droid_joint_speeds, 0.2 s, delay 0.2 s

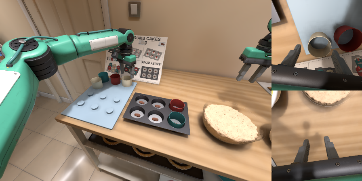R joints 133 70 -112 96 -74 106 -135, 521 -483 1014, 0 0 -100, 32 95 0, 36. L joints 109 9 -105 58 112 -90 3, 719 37 932, -1 0 -100, 69 73 -1, 74. Torso joints 452. Base. Head -1 38. Camera 142 -4 1255, 79 -2 -62, -2 -100 0

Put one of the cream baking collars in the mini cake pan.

[0.00, 0.00, 0.00, 0.00, 0.00, 0.00, 0.00, 0.67, 0.00, 0.00, 0.00, -0.01, 0.00, 0.00, 0.00, 0.32, 0.000, 0.000, 0.000, 0.00, 0.00, 0.00]
